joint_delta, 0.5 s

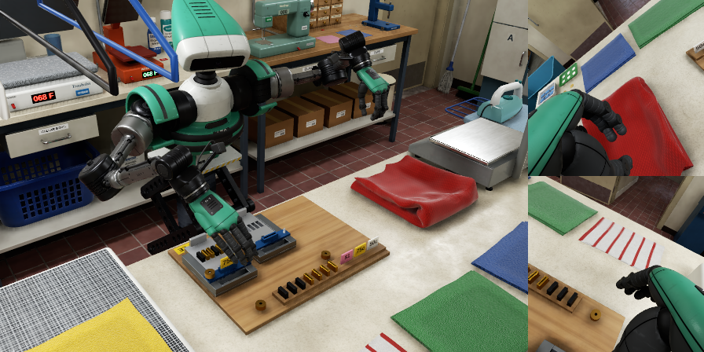R joints 79 56 -40 78 78 -79 18, 625 -345 180, 0 31 -95, 100 1 0, 96, tips 15 -12 123, 21 106 124, 4 106 125, -13 107 122, -28 104 102. L joints 106 73 -60 113 82 -93 37, 482 304 264, 1 0 -100, -100 0 -1, 24, tips 15 -28 124, 24 -66 125, 7 -66 125, -10 -40 66, -22 -39 60. Torso joints 215. Base. Camera 1347 -924 870, -64 59 -49, 67 74 2

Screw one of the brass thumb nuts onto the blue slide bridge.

R680470271454506524516500 L501500501500501499500500t500500500i500499500r500500500l500500500 B500500500
